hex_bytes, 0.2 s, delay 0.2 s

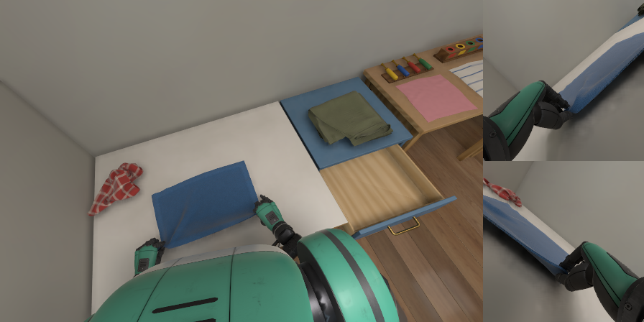R -18 877 295, -30 84 46, -45 -55 70, 0, tips 17 37 125, 22 49 125, 5 48 126, -12 47 121, -28 88 110. L -382 875 169, -3 84 54, 3 55 -84, 0, tips 20 -37 125, 22 -54 127, 1 -51 126, -13 -47 122, -28 -49 109. Base. Camera 1714, -8 86 51, 100 9 0

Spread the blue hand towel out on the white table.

800800800800800800D2F7C05998E7827A0E8807F498E84C7FE9178038017A68007FC8007F6800800800D4D7C1A738E68165EE8817E968084A7E66AC80F7FD6DF803800800800
